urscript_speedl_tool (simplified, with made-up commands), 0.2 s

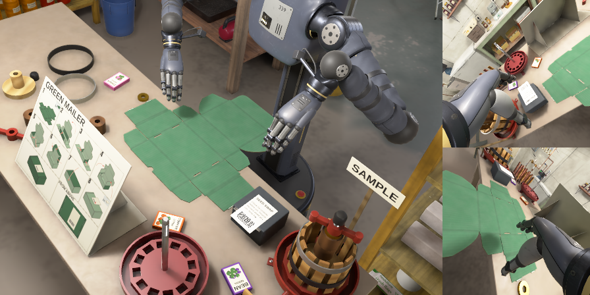R -52 1050 1250, 1 98 -20, 11 -20 -97, 96, tips 15 -12 123, 21 106 124, 4 106 125, -13 107 122, -28 104 102. L 246 849 857, 0 100 0, 79 0 61, 96, tips 15 12 123, 21 -106 124, 4 -106 125, -13 -107 122, -28 -104 102. Base. Camera 1140, 7 73 68, 100 -10 0

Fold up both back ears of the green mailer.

right: speedl(in_tool([0.014, -0.020, 0.004, 0.07, 0.07, 0.01]), a=5)
right: rq_move(0)
right: set_thumb([0.000, 0.000, 0.000])
right: set_index([0.000, 0.000, 0.000])
right: set_middle([0.000, 0.000, 0.000])
right: set_ring([0.000, 0.000, 0.000])
right: set_little([0.000, 0.000, 0.000])
left: speedl(in_tool([0.000, 0.000, 0.000, 0.00, 0.00, 0.00]), a=5)
left: rq_move(0)
left: set_thumb([0.000, 0.000, 0.000])
left: set_index([0.000, 0.000, 0.000])
left: set_middle([0.000, 0.000, 0.000])
left: set_ring([0.000, 0.000, 0.000])
left: set_little([0.000, 0.000, 0.000])
set_base([0.000, 0.000, 0.00])
